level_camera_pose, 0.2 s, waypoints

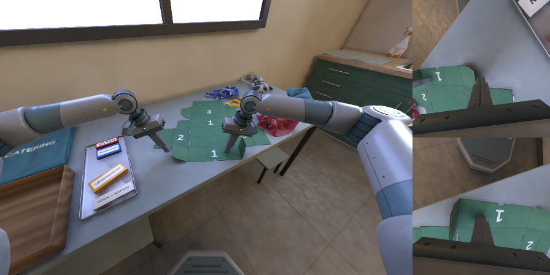R 99 494 443, -24 97 -1, -97 -24 -5, 0. L -180 469 426, 36 93 2, -93 36 -5, 0. Base. Head 0 43. Camera 510, 0 68 73, 100 0 0
R525624361476597499403476495000 L455617356536593502407536495000 B500500500 E500500

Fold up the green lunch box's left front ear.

R525625361476597499403476495004 L458620357537593502407537495005
